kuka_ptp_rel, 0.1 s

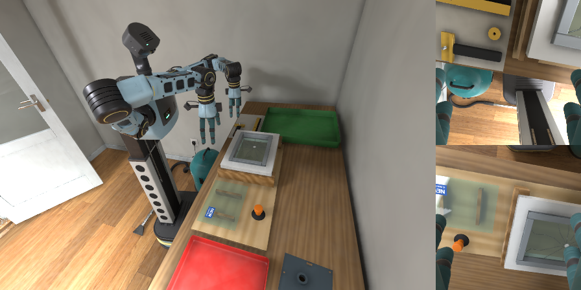R joints -23 135 46 120 132 -81 -36, 369 -182 304, 0 0 -100, 0 100 0, 112, tips 19 -66 131, 19 66 131, -19 66 131, -19 -66 131. L joints 95 51 -85 114 -84 97 -27, 427 175 209, 0 0 -100, 0 -100 0, 112, tips 19 66 131, 19 -66 131, -19 -66 131, -19 66 131. Torso joints 734. Base. Camera 556 -837 756, -20 77 -61, 98 17 -11

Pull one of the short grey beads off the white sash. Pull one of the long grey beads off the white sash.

R: PTP_REL {A1 -0.13, A2 -0.02, A3 -0.08, A4 -0.15, A5 -0.07, A6 0.00, A7 -0.16}
L: PTP_REL {A1 -0.02, A2 -0.21, A3 -0.04, A4 -0.25, A5 -0.03, A6 0.01, A7 -0.05}
SET_base({forward 1.8, left -0.5, turn_left -0.28})
